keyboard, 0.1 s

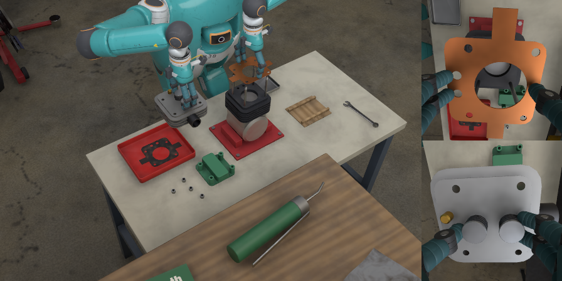R -94 1001 1058, -3 100 5, 55 5 -84, 56, tips 0 -38 145, 12 36 147, -12 35 147. L 126 1051 1260, 1 100 2, 55 1 -84, 85, tips 0 51 145, 12 -51 147, -12 -51 147. Base. Camera 1374, 0 75 66, 100 1 0

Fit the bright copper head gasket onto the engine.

R> x15 L> f4 x15
